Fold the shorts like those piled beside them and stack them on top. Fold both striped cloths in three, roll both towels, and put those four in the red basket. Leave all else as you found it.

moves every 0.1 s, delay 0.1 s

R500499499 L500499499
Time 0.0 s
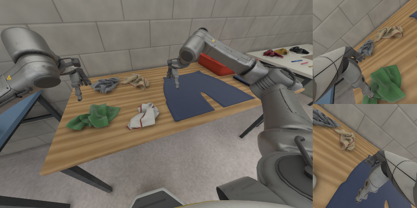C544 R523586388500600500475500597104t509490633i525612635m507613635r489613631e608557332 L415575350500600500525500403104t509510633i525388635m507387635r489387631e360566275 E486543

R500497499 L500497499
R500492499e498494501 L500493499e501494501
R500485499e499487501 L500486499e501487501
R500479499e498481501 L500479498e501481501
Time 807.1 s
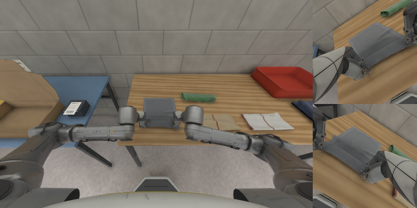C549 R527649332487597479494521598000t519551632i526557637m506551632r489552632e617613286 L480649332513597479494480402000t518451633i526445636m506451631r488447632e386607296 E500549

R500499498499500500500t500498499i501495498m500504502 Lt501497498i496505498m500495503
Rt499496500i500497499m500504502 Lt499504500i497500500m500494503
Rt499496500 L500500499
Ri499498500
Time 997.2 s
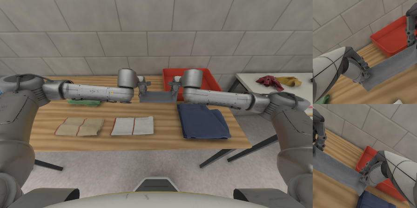C549 R525615375486598511499489599003t516538635i527556636m505559636r489549630e615579311 L479616375514599510498510401005t517461635i525440636m506440635r489445630e386564317 E500549

Rt505539481 Lt505462482 B502436500
Rt505539481 Lt505462482 B502439500
Rt505539481 Lt505462482 B502441500
Rt505539481 Lt505462482 B502445499
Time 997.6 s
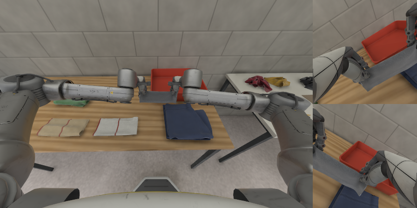C549 R525616375486598511499489599003t516538635i527556636m505559636r489549630e615579311 L479616375514599510498510401005t517461635i525440636m506440635r489445630e386564317 E500549

Rt505539481 Lt505462482 B502448499
Rt505539481 Lt505462482 B502451500
Rt505539481 Lt505462482 B502455500
Rt505539481 Lt505462482 B502458500
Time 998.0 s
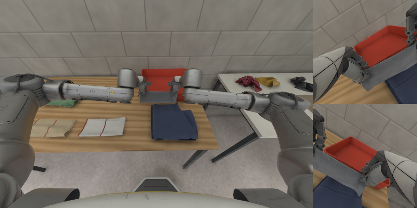C549 R525616375485598511499489599003t516538635i527556636m505559636r489549630e615579311 L479616375514599510498510401005t517461635i525440636m506440635r489445630e386564317 E500549

Rt505539481 Lt505462482 B502462500
Rt505539481 Lt505462482 B502465500
Rt505539481 Lt505462482 B501469500
Rt505539481 Lt505462482 B501473500
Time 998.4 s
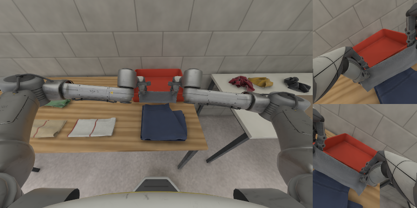C549 R525616375485598511499489599003t516538635i527556636m505559636r489549630e615579311 L479616375514599510498510401005t517461635i525440636m506440635r489445630e386564317 E500549

Rt505539481 Lt505462482 B501478500
Rt505539481 Lt505462482 B501482499
Rt505539481 Lt505462482 B500486500
Rt505539481 Lt505462482 B500490500
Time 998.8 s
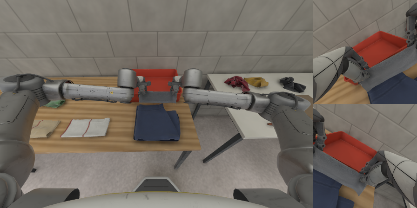C549 R525615375485598511499489599003t516538635i527556636m505559636r489549630e615579311 L479616375514599510498510401005t517461635i525440636m506440635r489445630e386564317 E500549

Rt505539481 Lt505462482 B500494500
Rt505539481 Lt505462482
Rt505539481 Lt505462482
Rt505539481 Lt505462482
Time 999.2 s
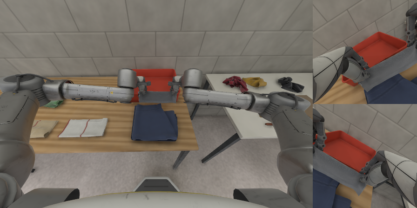C549 R525615375485598511499489599003t516538635i527556636m505559636r489549630e615579311 L479616375514599510498510401005t517461635i525440636m506440635r489445630e386564317 E500549

Rt505539481 Lt505462482
Rt505539481 Lt505462482
Rt505539481 Lt505462482
Rt505539481 Lt505462482
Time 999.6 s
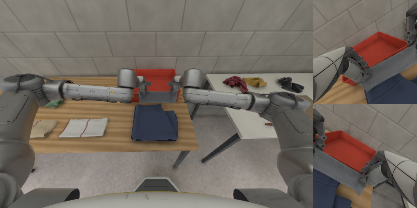C549 R525615375486598511499489599003t516538635i527556636m505559636r489549630e616579311 L479616375514599510498510401005t517461635i525440636m506440635r489445630e386564317 E500549

Rt505539481 Lt505462482
Rt505539481 Lt505462482
Rt505539481 Lt505462482
R500499500t505539481 L500499500t505462482
R497499509t505539481 L497499508t505462482
R494500520499500500500t505539481 L494500520499500500500t505462482
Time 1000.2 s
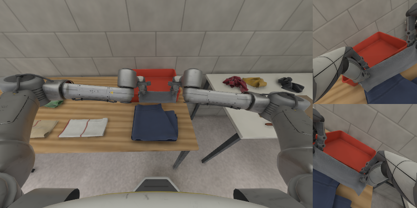C549 R525616376486598511499489599003t516538635i527556636m505559636r489549630e616579311 L479616376514599510498510401005t517461635i525440636m506440635r489445630e386564317 E500549

R492500528t505539481 L491500528t505462482
R492500530499499500500t505539481 L491500530499500500500t505462482
R492500529499499500500t505539481 L491499529499500500500t505462482
R492500528499499500500t505539481 L492499528t505462482e508495506
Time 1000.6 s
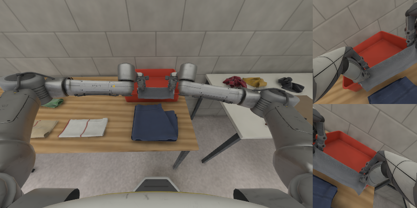C549 R522616387486599509498491600003t516538635i527556636m505559636r489549630e610578315 L476616387514599508498508400005t517461635i525441636m506440635r489445630e387563318 E500549

R491500528499499500500t505539481 L492499528t505462482e508494506
R492500529t505539481 L492500529499500500500t505462482
R492500529499500500500t505539481e478493514 L491500529t505462482
R492500529499500500500t505539481 L491500529t505462482
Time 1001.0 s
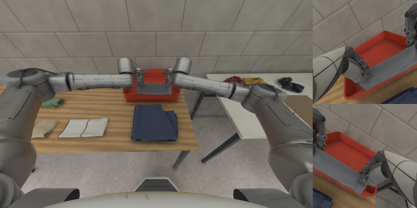C549 R519617399486599506497493600003t516538635i527556636m505559636r489549630e603577320 L473617399514599506498506400005t517461635i525441636m506440635r489445630e390561320 E500549

R492499529t505539481 L491499529500500500500t505462482
R492500529500499500500t505539481 L492500528499500500500t505462482
R495504526t505539481m500487494 L495504526t505462482
R498510522500500500500t505539481 L498510523t505462482
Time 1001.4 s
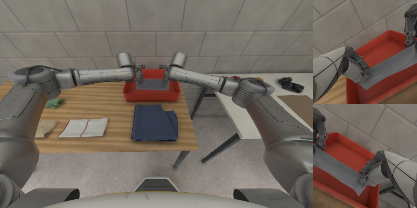C549 R515617411486599504496495600003t516538635i527556636m505559636r489549630e594574325 L470617411514599505498505400005t517461635i525441636m506440635r489445630e394560322 E500549

R500514520t505539481 L500514520t505462482
R501515520t505539481 L500516519t505462482
R501515520t505540481 L500516519t505462482
R500515519t505540481 L500516519t505462482
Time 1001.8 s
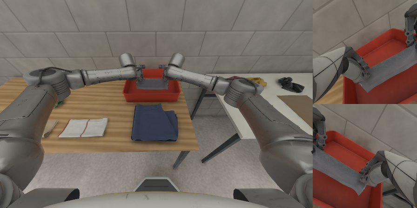C549 R515623420486599504497495600003t516538635i526556636m505558636r489549630e586576327 L469623420514599504498505400005t517461635i525441636m506440635r489445630e400563325 E500549

R500517513t505540481 L500516514t505462482e518509505
R500518505t505540481 L500518506t505462482e512510502
R501519500t505540481 L500518500t505462482e509513501
R501518499t505540481 L500519498t505462482e508514500
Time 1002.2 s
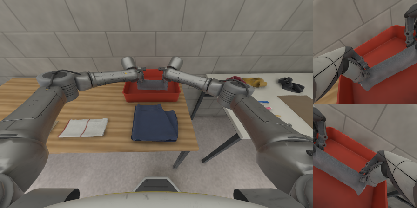C549 R515631425486599504497495600003t516538635i527556636m505558636r489549630e581579328 L469631425514599505498505400005t517461635i525441636m506440635r489445630e406567327 E500549

R501518500t505540481 L500518499t505462482e509513501
R500519499t505540481 L500519500t505462482e510513501
R500520499t505540481 L500519500t505462482e509513499
R500518499t505540481 L500518499t505462482
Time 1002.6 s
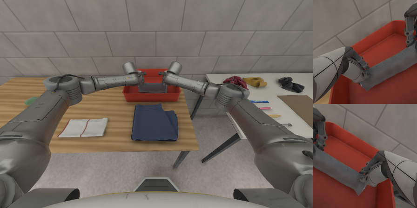C549 R515639425486599504497495600003t516538635i527556636m505558636r489549630e579583327 L469639425514599505498505400005t517461635i525441636m506440635r489445630e408572327 E500549

R501512499t505540481 L500512498t505462482
Rt505540481 Lt505462482
Rt505540481 L500499499t505462482
Rt505540481 Lt505462482
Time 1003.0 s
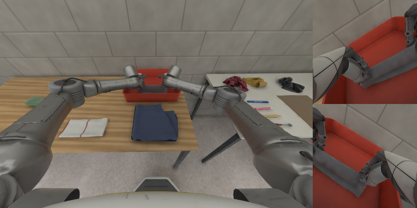C549 R515643426486599505497495600003t516538635i527556636m505558636r489549630e577586326 L469643425514599505498505400005t517461635i525441636m506440635r489445630e409575326 E500549

Rt505540481 Lt505462482
Rt505540481 Lt505462482
R500496502501500500500t505540481 L500496501502500500500t505462482
R500492505503500500500t505540481 L500492504503500500500t505462482
R500489507504500500500t505540481 L500491506504500500500t505462482
R501489507504501500500t505540481e495495502 L500491507504500500500t505462482
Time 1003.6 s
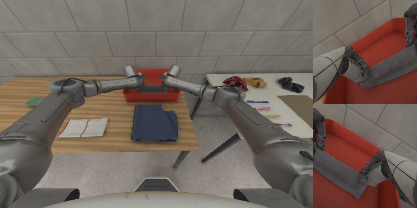C549 R515642427486599506497493600003t516538635i527556636m505558636r489549630e577585326 L469642427514599507498507400005t517461635i525441636m506440635r489445630e410575326 E500549

R501490507504501500500t505540481 L500491507504499500500t505462482
R501490506504500500500t505540481 L500491507504499500500t505462482
R500494502503500500500t505539481 Lt505462482
R500499497t505539481 L500500497t505462482
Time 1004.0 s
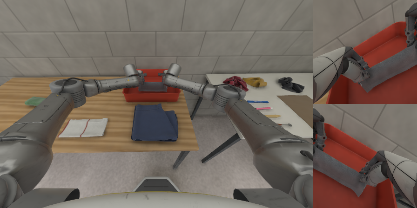C549 R515638431486598512498488599003t516538635i527556636m505558636r489549630e576584327 L469639430514598513499513401005t517461635i525440636m506440635r489445630e410576326 E500549

R500503494t505539481 L500503494t505462482
R501504493t505539481 L500504493t505462482
R501505493t505539481 L500504493t505462482
R501505493t505539481 L500504493t505462482
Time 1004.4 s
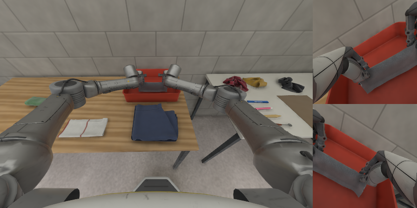C549 R515639430486598513498486599003t516538635i527556636m505558636r489549630e577585326 L469640429514598513499514401005t517461635i525440636m506440635r489445630e410577326 E500549

R500503493t505539481 L500502493t505462482
R500502492499500500500t505539481 L500502492499500500500t505462482
R500501492498500500500t505539481 L499501491t505462482
R501502492498499500500t505539481 L500502491498501500500t505462482
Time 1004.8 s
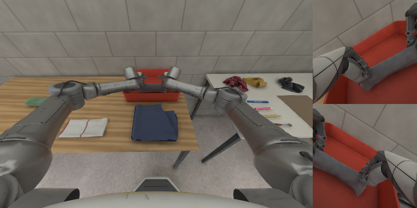C549 R515641427486598513498487599003t516538635i527556636m505558636r489549630e579587325 L469642427514598513499513401005t517461635i525440636m506440635r489445630e408578325 E500549

R501502492498499500500t505539481 L500502492498501500500t505462482
R501502491498500500500t505539481 L500501492498500500500t505462482
R501501491498500500500t505539481 L500501492498500500500t505462482
R500502492498500500500t505540481 L500501492498500500500t505462482
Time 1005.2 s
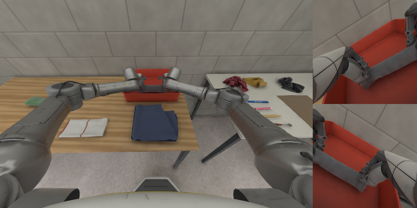C549 R515642424486598510497490599003t516538635i527556636m505558636r489549630e580587325 L469643424514598510499511401005t517461635i525441636m506440635r489445630e406578324 E500549

R500502492498499500500t505540481 L500501492498501500500t505462482e500495501
R500502492498499500500t505540481 L500501492498501500500t505462482e501496502
R501500494t505540481 L500500494t505462482
R501499496499500500500t505540481 L500500496499500500500t505462482
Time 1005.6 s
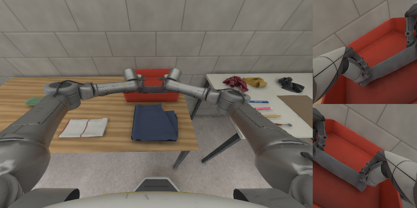C549 R515644421486599507497492600003t516538635i527556636m505558636r489549630e582588324 L469644421514599508498508400005t517461635i525441636m506440635r489445630e405577324 E500549

Rt505540481 Lt505462482
R500499499t505540481 Lt505462482
Rt505540481 Lt505462482
Rt505540481 Lt505462482
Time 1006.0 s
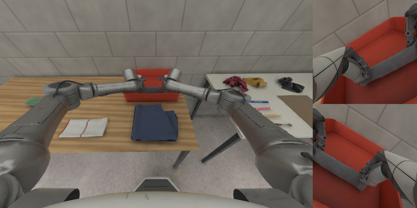C549 R515644421486599506497493600003t516538635i527556636m505558636r489549630e582588324 L469644420514599507498507400005t517461635i525441636m506440635r489445630e405577324 E500549

R501500497499500500500t505540481 L500500497499500500500t505462482
R501503494497499500500t505540481 L500503494497500500500t505462482
R500505493496499499500t505540481 L500504492496501500500t505462482
R500505492496499499500t505540481 L500504492496501501500t505462482
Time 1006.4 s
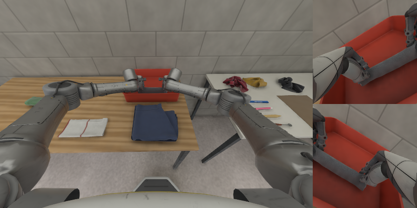C549 R515645419486599504496496600003t516538635i527556636m505558636r489549630e582588324 L469645419514599504498505400005t517461635i525441636m506440635r489445630e405577324 E500549

R500504492496500500500t505540481 L500504493496501501500t505462482
R501505492495500500500t505540481 L500505493495500500500t505462482
R501505493495499500500t505540481 L500505492495500500500t505462482
R501505493496499500500t505540481e496496503 L500504492496501500500t505462482
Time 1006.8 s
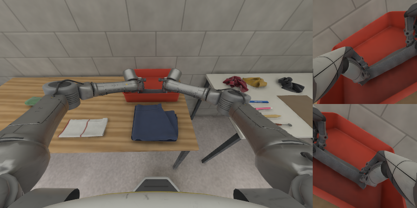C549 R515647417486599497496502600003t516538635i526556636m505558636r489549630e582588324 L469648416514599498497498400005t516462635i525441636m506440635r489445630e405576324 E500549

R500505493496499500500t505540481 L500504493496501500500t505462482
R500505493495499499500t505540481 L501505493495501500500t505462482
R500506493495499499500t505540481 L501506493495501501500t505462482
R500506493495499500500t505540481 L501506494495501501500t505462482
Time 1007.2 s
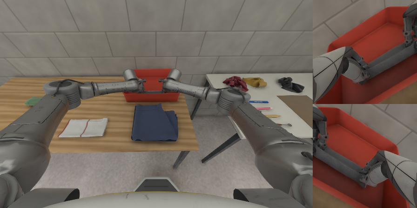C549 R515650414487599491495508600003t516538635i526555636m505558636r489549630e582587325 L470650414514599491496492400005t516462635i525441636m506440635r489445630e405576325 E500549

R500506493495499500500t505540481 L500506494495501500500t505462482
R500506493495499500500t505540481 L500506493495501500500t505461482
R500506494495500500500t505540481 L500506494496500500500t505461482
R500505496496500500500t505540481 L501505495496500501500t505461482
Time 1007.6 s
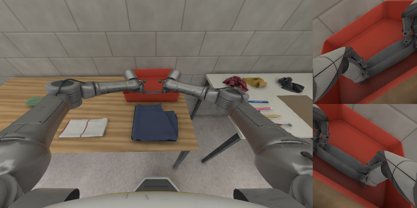C549 R515653412487598484494515599003t516537635i526555636m505558636r489549629e580587325 L470653411514598485495485401005t516462635i525442636m506440635r489446630e407576325 E500549

R500505496496499499500t505540481 L501505496496501501500t505461482
R500505496496499499500t505540481 L501505496496501500500t505461482
R500505497t505541481 L501505497t505461482
Rt505541481 L500503498498500500500t505461481
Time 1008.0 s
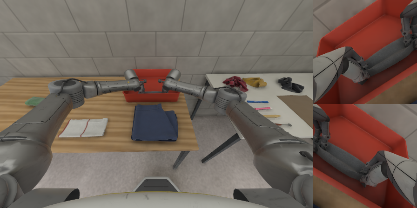C549 R515655411488597479493520598003t516537635i526555636m505557635r489548629e578586326 L470655410513597480494481402005t516462635i525442636m506441634r489446630e409576326 E500549

Rt505541481 Lt505461481
Rt505541481 Lt505461481
Rt505541481 Lt505461481
Rt505541481 Lt505461481
Rt504532486i495485493m501494496r500505501 Lt504469487i497515494m500504498r500496501
Rt500509496i499504499m501508499r500518503 Lt500492496i500497499m500492500r500490501
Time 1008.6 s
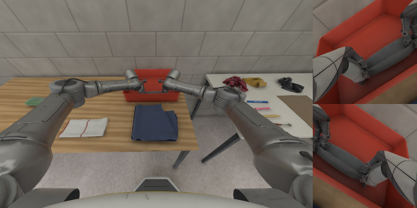C549 R515655411488597479493520598003t516537635i526555636m505557635r489548629e578586327 L470655411513597479494480402005t516462635i525442636m506441634r489446630e410576327 E500549

R500502498499500500500t498488499i500519500m501515500r500531503 Lt498512499i500483500m500483501r500478502
Rt497483499i499521500m500520501r500523501 Lt497516499i500479499m500482501r500481501
Rt497482499i498521498m500520501r500515499 Lt497517499i500480499m500483501r500484501
R501502500t499491499i498518498m500516501r500513499 L500502500499500500500t499509499i500484499m500486501r499484500
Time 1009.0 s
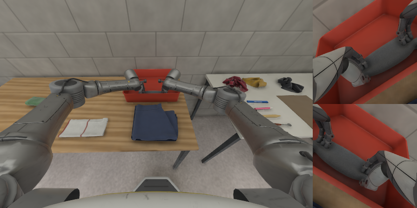C549 R514655411488597478493521598030t514525634i525571635m506572634r489574631e577586327 L470655411513597479494480402032t514474634i525427635m506426634r489428630e410576327 E500549

R501502500499500500500t500499500i498514498m500513501r501511499 L500502500t500501500i500489500r499486501
Ri499510500m501510502 Lm500492502r499488501
Rr500504500 Li500495501m501495502
R500503500i500502501m500505502 Li500497501m501497502r500495501
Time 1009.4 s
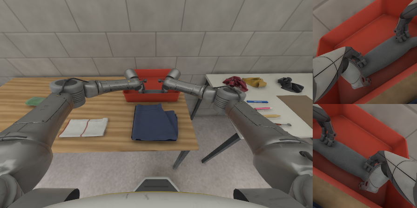C549 R514654411488597478493521598046t514521634i524585633m507583634r489585630e577586327 L470654411513597479494480402046t514478634i525417634m506417634r488417631e410576327 E500549

Ri500500502m500504503r500500501 L500503499498500500500i500498501m501499502
R500503500498500500500i501499502m500503503r500499502 L500503500i500500501r500497501
R500501500i501499502m500503503r500498502 L500502500i500500501m500501501r500498501
R500499499i501498501m500503502r500498501 L500500499i500501501m500501501r499499501
